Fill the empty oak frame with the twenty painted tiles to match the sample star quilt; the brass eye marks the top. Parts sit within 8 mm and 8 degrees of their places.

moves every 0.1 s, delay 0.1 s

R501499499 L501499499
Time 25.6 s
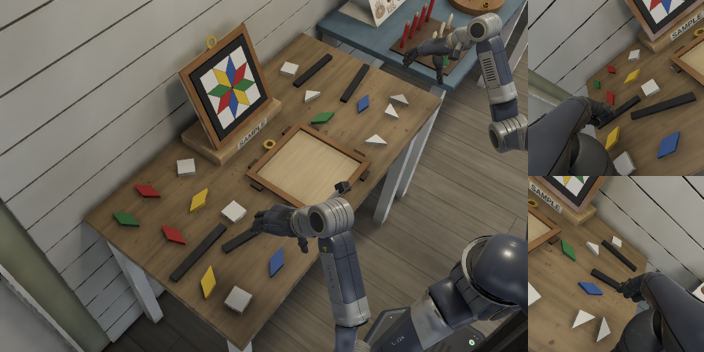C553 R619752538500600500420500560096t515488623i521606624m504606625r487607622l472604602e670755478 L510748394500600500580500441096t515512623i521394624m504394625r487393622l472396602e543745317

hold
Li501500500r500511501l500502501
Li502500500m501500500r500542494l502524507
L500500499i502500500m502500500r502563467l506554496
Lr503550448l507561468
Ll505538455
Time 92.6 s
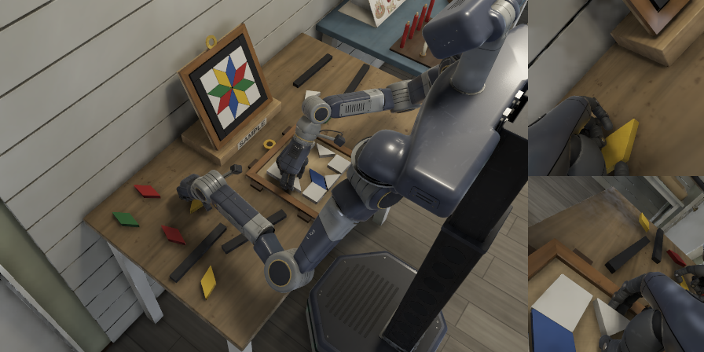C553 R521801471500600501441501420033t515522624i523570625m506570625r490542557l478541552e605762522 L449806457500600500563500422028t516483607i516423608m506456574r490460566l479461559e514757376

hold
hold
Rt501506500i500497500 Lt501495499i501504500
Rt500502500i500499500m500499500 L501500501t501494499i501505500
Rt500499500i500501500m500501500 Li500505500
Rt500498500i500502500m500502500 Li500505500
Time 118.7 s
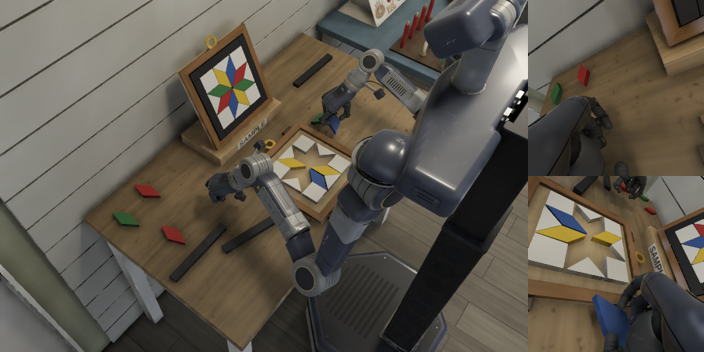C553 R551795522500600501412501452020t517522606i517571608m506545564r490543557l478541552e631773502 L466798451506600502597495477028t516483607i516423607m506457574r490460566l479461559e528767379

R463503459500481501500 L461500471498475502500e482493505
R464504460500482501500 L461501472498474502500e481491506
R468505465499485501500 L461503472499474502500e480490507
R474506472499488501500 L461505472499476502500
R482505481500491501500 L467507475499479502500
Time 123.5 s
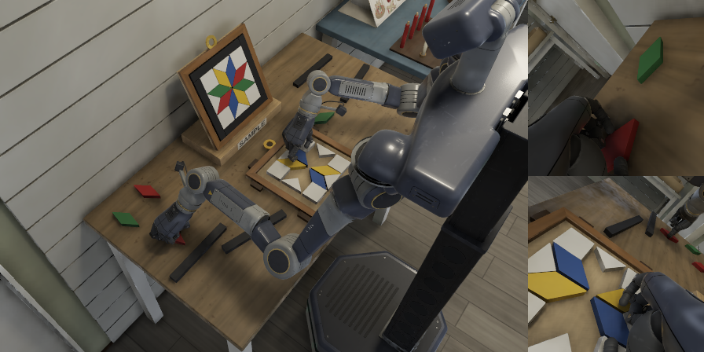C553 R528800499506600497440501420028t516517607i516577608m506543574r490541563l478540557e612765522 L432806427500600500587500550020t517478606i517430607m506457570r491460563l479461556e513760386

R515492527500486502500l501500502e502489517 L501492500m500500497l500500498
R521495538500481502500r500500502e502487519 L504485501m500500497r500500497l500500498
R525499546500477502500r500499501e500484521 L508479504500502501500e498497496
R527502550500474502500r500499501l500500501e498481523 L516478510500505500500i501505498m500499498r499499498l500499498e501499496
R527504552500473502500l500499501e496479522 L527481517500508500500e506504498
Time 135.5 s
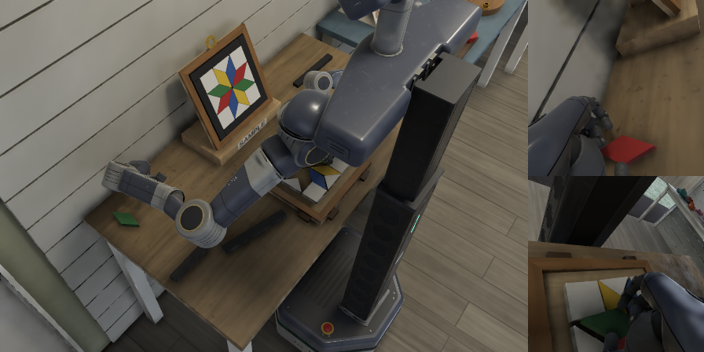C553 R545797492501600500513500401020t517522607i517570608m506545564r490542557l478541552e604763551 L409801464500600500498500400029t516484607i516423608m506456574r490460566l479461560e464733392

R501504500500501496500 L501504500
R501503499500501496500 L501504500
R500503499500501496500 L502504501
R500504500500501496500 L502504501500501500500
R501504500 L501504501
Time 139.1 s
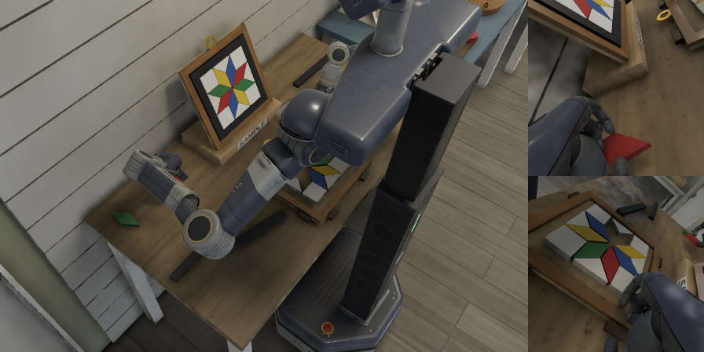C553 R544798534506600500429504430028t516517607i516577608m506544574r490540566l478539559e633746550 L440795467500600500463500407020t517478607i517430608m506455564r490458558l478459552e471732383

R500500542502526501500e517475505 L556499503500519500500e508502493
R500500541501526501500e514476505 L557500503500518499500e506502495
R500500541501526501500e512477506 L556500503500518499500e504502497
R500500541502526502500e509477507 L556499504500518499500e501502500
R500500541502526502500e507482505 L555499503500518499500e498501502
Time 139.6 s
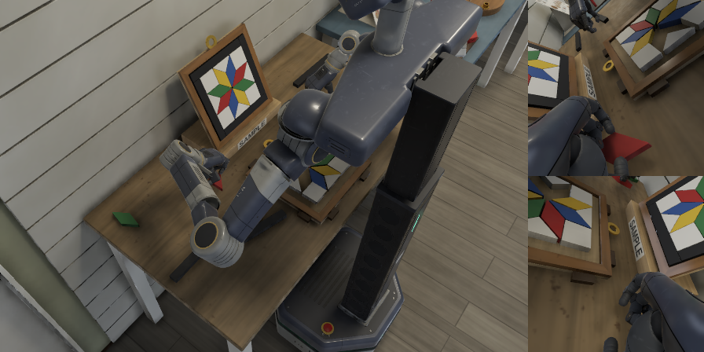C553 R543798555504600499405504468028t516517607i516577608m506544574r490540566l478539559e640732554 L468795469500600500436500423020t517478607i517430608m506455564r490458558l478459552e474733380

R500500541501526501500e504486505 L556500503500518500500e496502505
R499499541501526501500e501490505 L556500503500518500500e494503509
R499500541502526501500e500499501 L556499503500518499500e491504513
R500500541502526501500 L555500503500518499500
R500501541501526501500 L555501503500518500500
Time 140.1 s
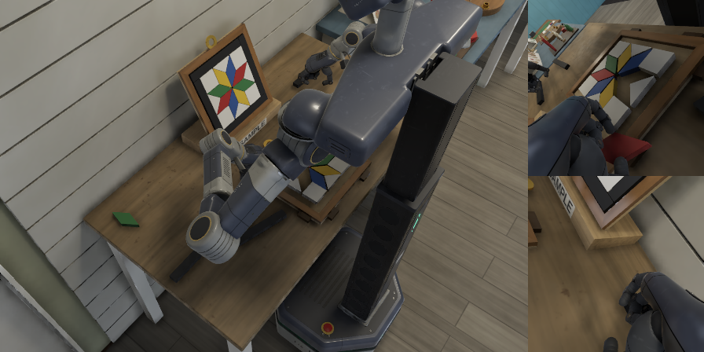C553 R543798579502600500402502518028t516517607i516577608m506544574r490540566l478539559e640730555 L499795471500600500413500450020t517478607i517430608m506455564r490458558l478459552e470735386

R500503540501526501500 L556502502500519500500
R499506539501526501500 L555504502500518499500
R499508535501523501500 L547506502500515499500
R500508528501519500500 L539506502500513500500
R500506519501513500500 L528504500501509500500
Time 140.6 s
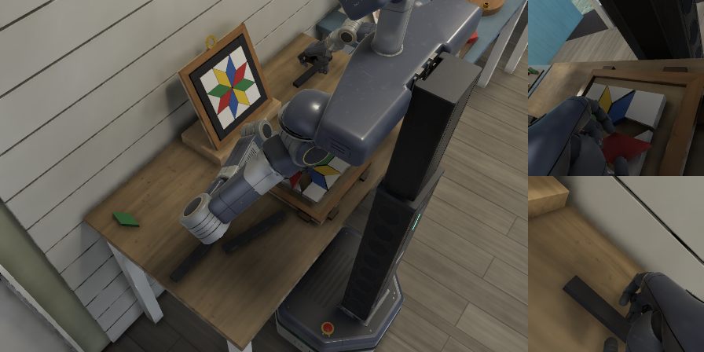C553 R542801599500600499419501559028t516517607i516577608m506544574r490540566l478539559e635741553 L526798473500600499402499480020t517478607i517430608m506455564r490458558l478459552e464743404

R500504511501507500500 L517503499501505499500
R500501504501503500500 L507502499
hold
L500500499500500500500
R500500498500500500500
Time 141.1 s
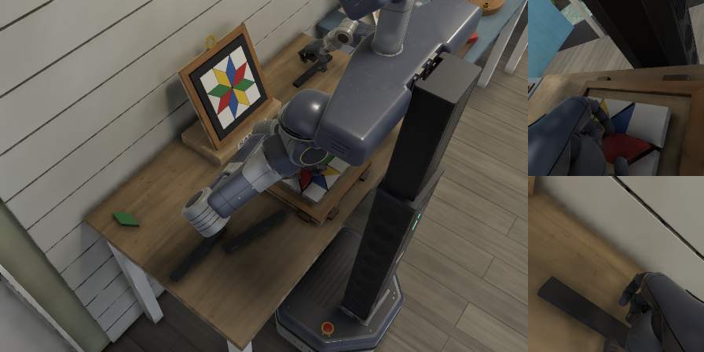C553 R542803603500600500423500564028t516517607i516577608m506544574r490540566l478539559e633743553 L530799473500600500401500484020t517478607i517430608m506455564r490458558l478459552e465745407

hold
L500500500499500500500
L500502500498500500500
L500503500498500501500
L500502500498500501500
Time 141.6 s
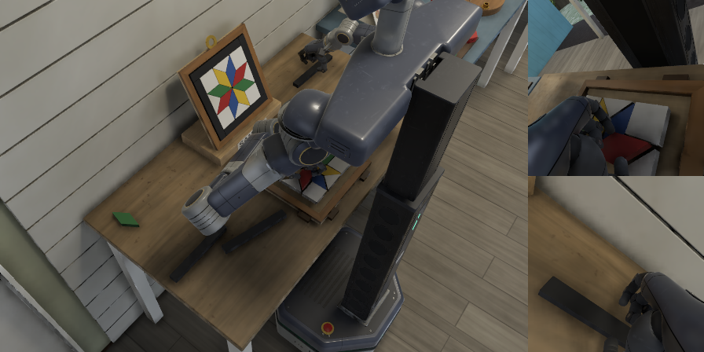C553 R542803602500600500424500564028t516517607i516577608m506544574r490540566l478539559e633743553 L530799474500600497401499484020t517478607i517430608m506455564r490458558l478459552e464746409

L500502499
L500502499
L500503499
L501503499
L501502498500501500500
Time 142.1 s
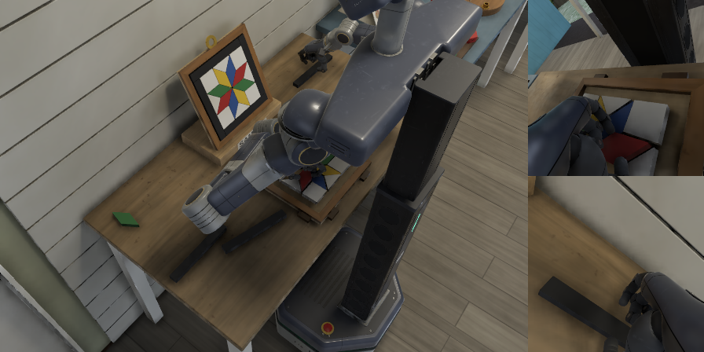C553 R542803602500600500424500564028t516517607i516577608m506544574r490540566l478539559e633743553 L530801474499600496401499484020t517478607i517430608m506455564r490458558l478459552e464746409

L501502498
L501503497500501500500
L501503497500501500500
L500503497500502500500
L500503498
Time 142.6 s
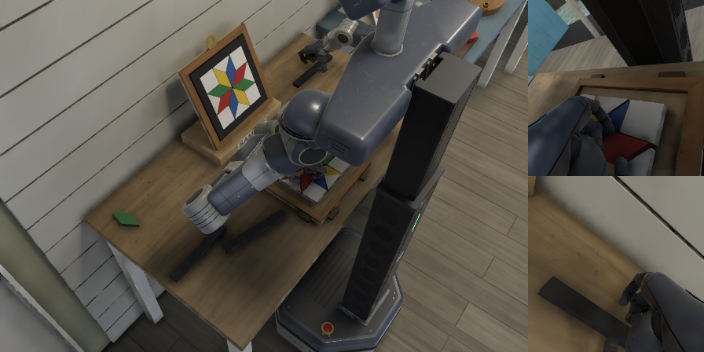C553 R542803602500600500424500564028t516517607i516577608m506544574r490540566l478539559e633743553 L530803473499600496401499488020t517478607i517430608m506455564r490458558l478459552e464746410

hold
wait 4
L500500498
hold
L500500498
hold
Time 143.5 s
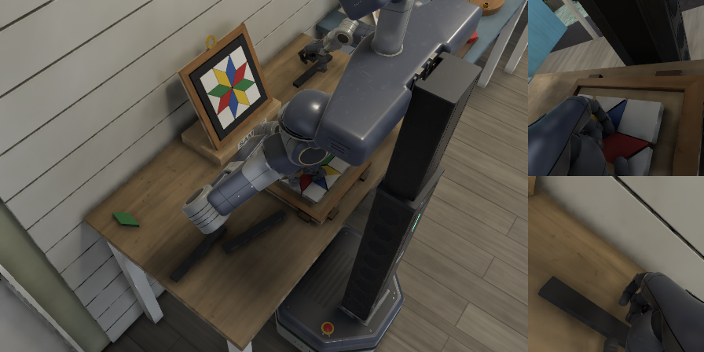C553 R542803602500600500424500564028t516517607i516577608m506544574r490540566l478539559e633743553 L530803472499600496401499487020t517478607i517430608m506455564r490458558l478459552e464746409

hold
Lt499498499i500504499
Lt500499500i500501500
L501499499t500501500i500499500
L501498499t500503500i500498500
L500498499t500504500i500496500
L500498499t499504500i499493500m500501504r500501502l500501502
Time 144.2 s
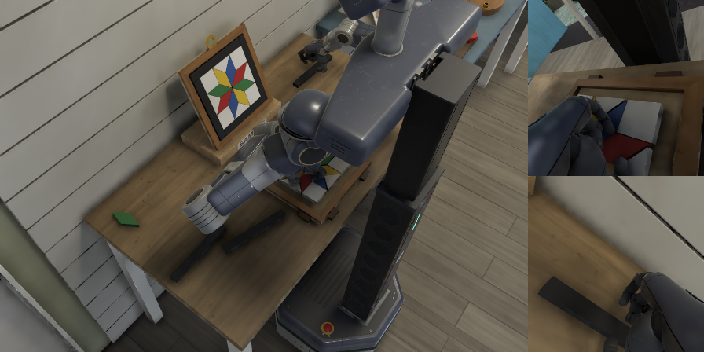C553 R542803602500600500424500564028t516517607i516577608m506544574r490540566l478539559e633743553 L530803472499600496401499488023t517480607i517429608m506455564r490458558l478459552e464746409

L500497499m500500506r500501504
L499495499i499497499m500500506l501502503
L495493498501499500500m500500506l500501503
L489492496501496500500r500500502l500500502
L477493493500493500500m500501503r500500502l500500502
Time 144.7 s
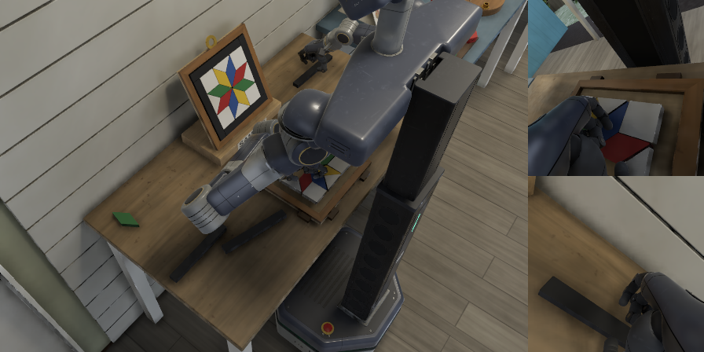C553 R542803602500600500424500564028t516517607i516577608m506544574r490540566l478539559e633743553 L528799472499600497401499485029t516483607i516423607m506456573r490460562l478460556e464744406

L466494491500490500500r500500502
L456496489501487501500m500500501r500500502l501500502
L448499487501485501500r500500502
L445500486500484500500r500500502
L445500486500484500500l500501501
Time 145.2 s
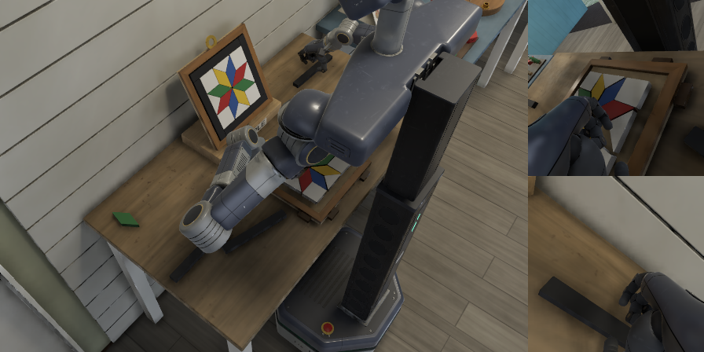C553 R542803602500600500424500564028t516517607i516577608m506544574r490540566l478539559e633743553 L505798466500600497407499463029t516483607i516423607m506456574r490460565l479460559e469733385

L445500486500484501500
L445500486500483501500
L445501486500483501500e510492486
L445501486500484501500
L445500487501484501500
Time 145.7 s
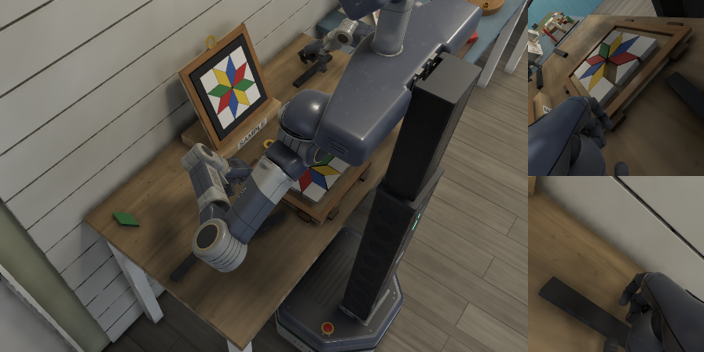C553 R542803602500600500424500564028t516517607i516577608m506544574r490540566l478539559e633743553 L475798459500600498423498436029t516483607i516423607m506456574r490460566l478461560e476729375

L446500487501484501500
L446500487500484500500e497498501
R501499500 L446500486500484500500e493496504
L445499486500484501500
L445499487500484501500
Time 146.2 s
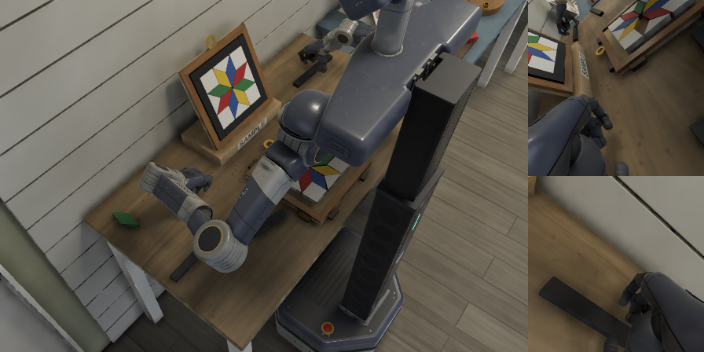C553 R542803602500600500424500564028t516517607i516577608m506544574r490540566l478539559e633743553 L444798451501600499447499415029t516483607i516423607m506456574r490460566l478461560e475729376

L446500487500483501500
L446501487501483501500e485498514
L446504487501484501500e483498518
L447506487500484501500e482500522
L454508488500486501500e483502523
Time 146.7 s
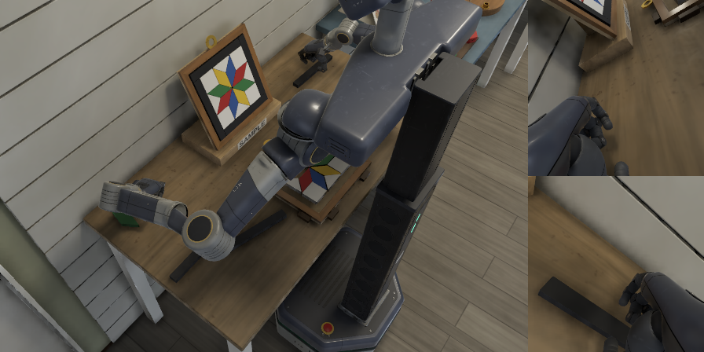C553 R542803602500600500424500564028t516517607i516577608m506544574r490540566l478539559e633743553 L413799444501600500476500403029t516483607i516423607m506456574r490460566l478461560e467729385

L462508491500488501500e485502523
L474507494500492501500
L485504496500496501500
L494502498499498501500
hold
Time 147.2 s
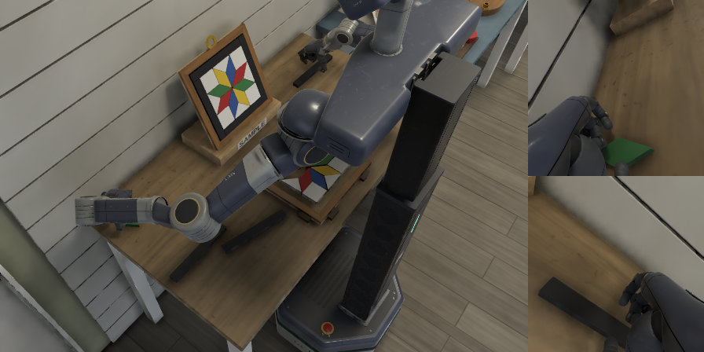C553 R542803602500600500424500564028t516517607i516577608m506544574r490540566l478539559e633743553 L397803440500600500492500400029t516483607i516423607m506456574r490460566l478461560e461729394

hold
hold
hold
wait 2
L502499500
hold
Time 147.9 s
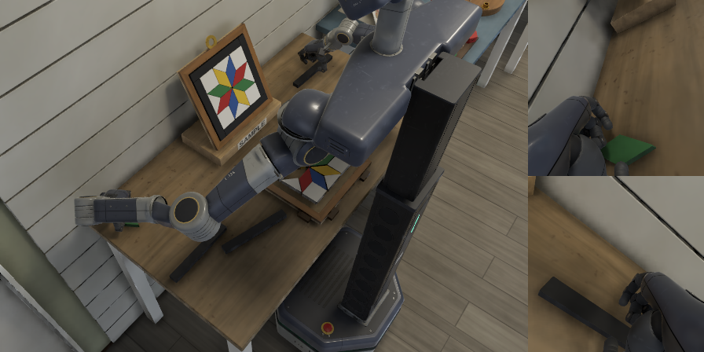C553 R542803602500600500424500564028t516517607i516577608m506544574r490540566l478539559e633743553 L397803440500600500492500400029t516483607i516423607m506456574r490460566l478461560e461729394

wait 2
L501500500
L501502500
L501503500
L501503499501499500500
L501503499
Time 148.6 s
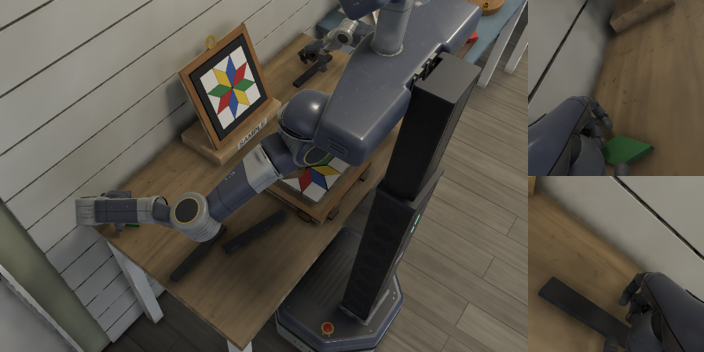C553 R542803602500600500424500564028t516517607i516577608m506544574r490540566l478539559e633743553 L397804440500600500492500400029t516483607i516423607m506456574r490460566l478461560e462730394

L501503499500500500500
L501503500
L501504500
hold
hold
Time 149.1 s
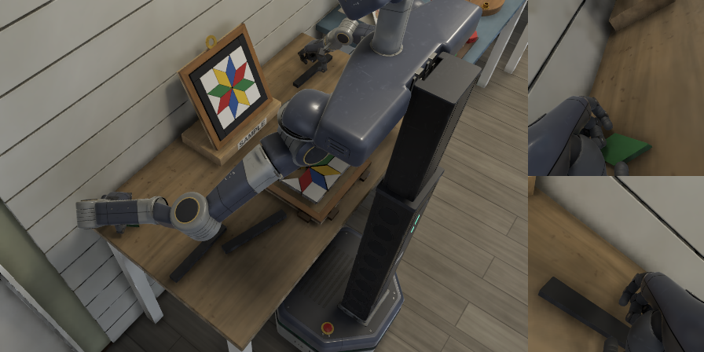C553 R542803602500600500424500564028t516517607i516577608m506544574r490540566l478539559e633743553 L397806440500600500493500400029t516483607i516423607m506456574r490460566l478461560e461731395

hold
L501500499t501494499i501505500
hold
Li501505500
Li500505500
L501499500i500505500
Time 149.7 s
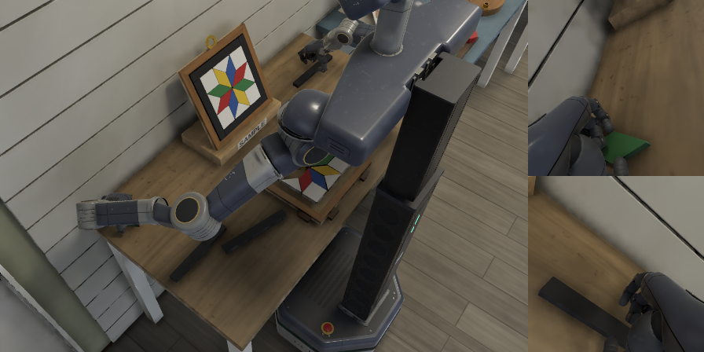C553 R542803602500600500424500564028t516517607i516577608m506544574r490540566l478539559e633743553 L397806440500600500493500400020t517478606i517429607m506456574r490460566l478461560e461731395

Lt500503500i500501500
Lt499499499i500502499m500500498r500500498l501499498
Lm500500497r500500497
L501497500t500496499i501504499m500500497l501499497
L501492500m500500497r500500497
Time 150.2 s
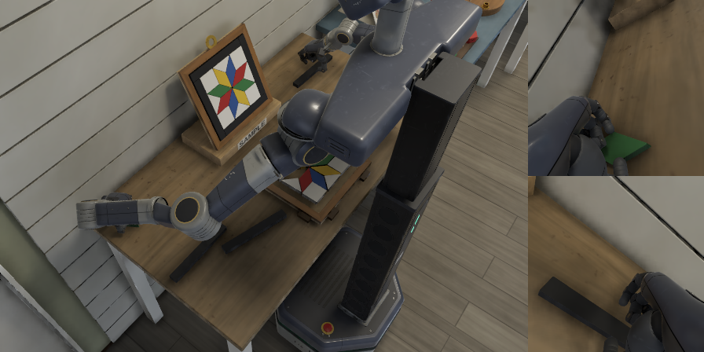C553 R542803602500600500424500564028t516517607i516577608m506544574r490540566l478539559e633743553 L397806440500600500493500400020t516478606i517430607m506456572r490460564l479460557e461731395

L504485500500501500500i501505499m500500497r500500497l500500498
L508479501500504500500m500500497r500500497l500500498
L517478504500508500500m500500497r500500497l500500498e502490487
L529481508500513500500e505490484
L539486512500519500500m500500497r500499498l500499498e508494485
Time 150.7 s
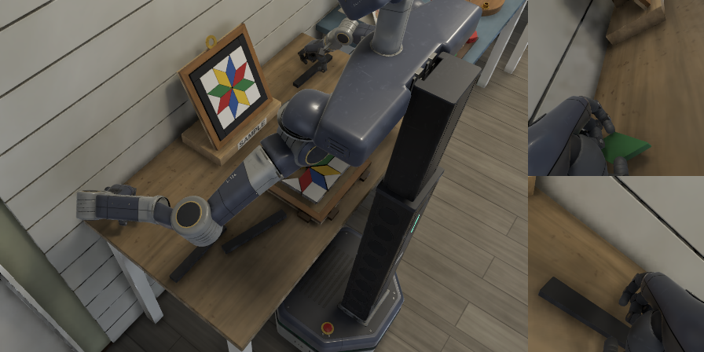C553 R542803602500600500424500564028t516517607i516577608m506544574r490540566l478539559e633743553 L404797442500600500481500402020t517478606i517430608m506456567r490460559l479460554e464727388

L547493514500523500500e507499489
L551498515500525499500e507501492
L553499516500526499500m500499499r500499499e505501494
L553500516500526499500e504501496
L553500515501526499500e501501499
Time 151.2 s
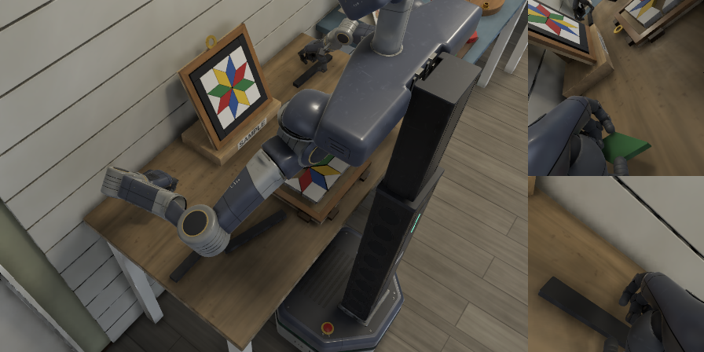C553 R542803602500600500424500564028t516517607i516577608m506544574r490540566l478539559e633743553 L432795451500600500438500422020t517478607i517430608m506455564r490458558l478459553e468727383

L553499515501526499500e499501502
L553499516500526500500e497501505
L553499516500526500500e494501509
L553500515500525499500e491501512
L552500515500525499500e489502516
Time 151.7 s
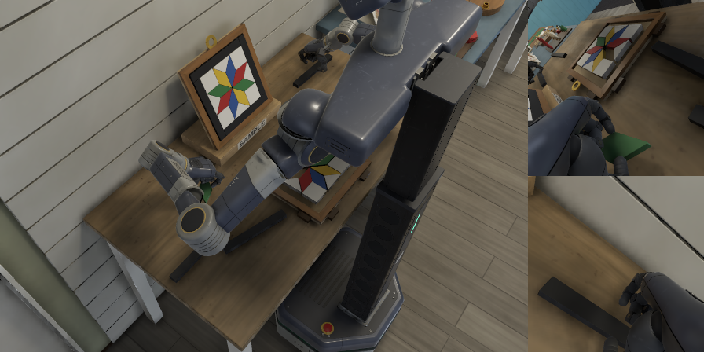C553 R542803602500600500424500564028t516517607i516577608m506544574r490540566l478539559e633743553 L461795460500600500408500461020t517478607i517430608m506455564r490458558l478459553e466727386

L552499516500526500500e487503521
L552499516500526500500e486505527
L553499515500525499500e485505532
L553499515500525499500e485506538
L552500515500526500500e486508546
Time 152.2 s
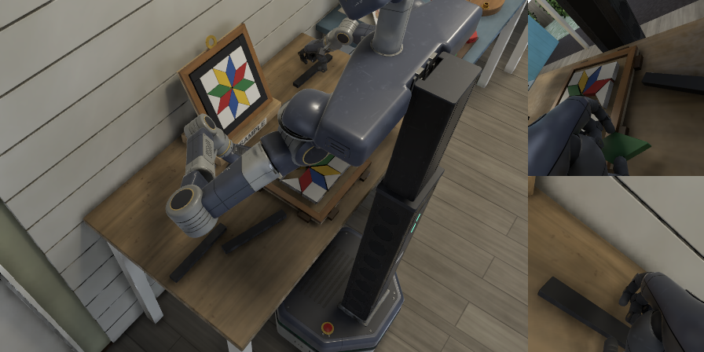C553 R542803603500600500424500564028t516517607i516577608m506544574r490540566l478539559e633743553 L493795470500600500401500515020t517478607i517430608m506455564r490458558l478459553e458729402

L552502515500526500500e489510553
L553504515500525499500e494512559
L549505514501523499500e499511558
L541505512501520500500
L531505508500515500500
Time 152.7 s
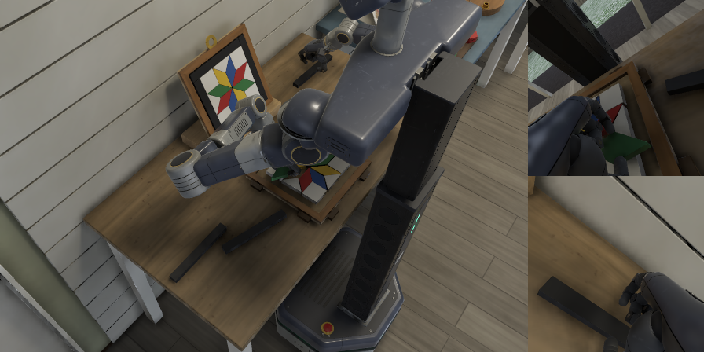C553 R542803603500600500424500564028t516517607i516577608m506544574r490540566l478539559e633743553 L516797478500600500415500553020t517478607i517430608m506455564r490458558l478459553e455735433

L520504504500510499500
L511502502501505499500
L504501500
hold
hold
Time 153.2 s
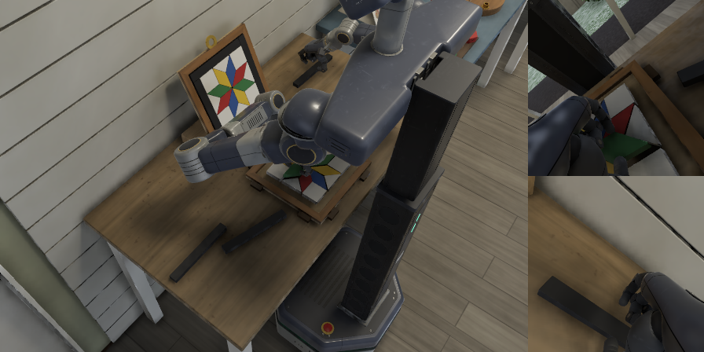C553 R542803603500600500424500564028t516517607i516577608m506544574r490540566l478539559e633743553 L522798479500600500421500561020t517478607i517430608m506455564r490458558l478459553e457737440

hold
hold
hold
L499500499
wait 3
R500500498t501506500i500495500 L500500499499501501500
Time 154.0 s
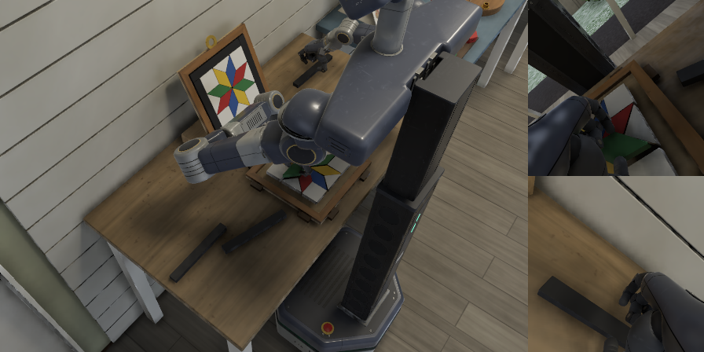C553 R542803603500600500424500564028t516517607i516577608m506544574r490540566l478539559e633743553 L522798479501600500421501561020t517478607i517430608m506455564r490458558l478459553e457737440

R500501498 L500501499498501502500
R501503499t501502500i500499500 L500502499497500502500
R501503499t500501499i500498499m500500499r500500499l501500499 L500503499496500502500
R500503498t500499500i500498500m500499500r500500501l501500500 L501504499
R500503498t499498500i500498500m500499500r500501500 L501504499499500501500
